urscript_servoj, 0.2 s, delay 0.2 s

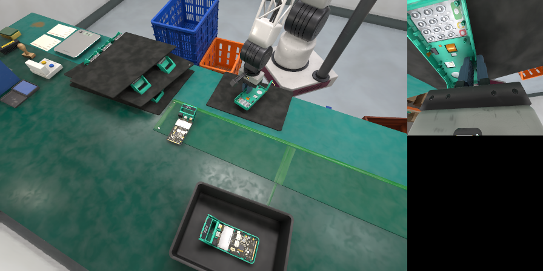R joints -28 -6 32 132 0 22 -1, 408 208 41, 0 0 -100, 49 -87 0, 11. Camera 810 777 740, -16 -49 -86, -94 33 -1
servoj([-0.4911, -0.0997, 0.5526, 2.3002, 0.0044, 0.3898, -0.0222])
rq_move(226)

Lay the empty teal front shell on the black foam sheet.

servoj([-0.4863, -0.0772, 0.5802, 2.2957, -0.0001, 0.3451, -0.0272])
rq_move(190)
